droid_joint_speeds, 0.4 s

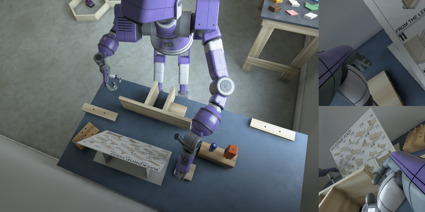R joints -25 21 36 118 123 -52 -12, 275 -277 124, 29 92 -26, 95 -30 0, 11, tips 18 29 106, 18 65 107, 6 44 74, -10 41 66. L joints 91 24 -72 55 55 -47 20, 695 133 60, 0 0 -100, -97 26 0, 96, tips 15 12 123, 21 -105 124, 4 -106 126, -13 -107 121. Torso joints 424. Base. Camera 853 126 1194, -40 -12 -91, -13 99 -8

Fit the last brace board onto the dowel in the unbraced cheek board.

[0.00, 0.00, 0.00, 0.00, 0.00, 0.00, 0.00, 0.89, 0.000, 0.000, 0.000, 0.000, 0.000, 0.000, 0.000, 0.000, 0.000, 0.000, 0.000, 0.000, -0.02, -0.04, 0.00, -0.08, 0.00, 0.03, -0.02, 0.00, 0.000, 0.000, 0.000, 0.000, 0.000, 0.000, 0.000, 0.000, 0.000, 0.000, 0.000, 0.000, 0.000, 0.000, 0.000, 0.000]
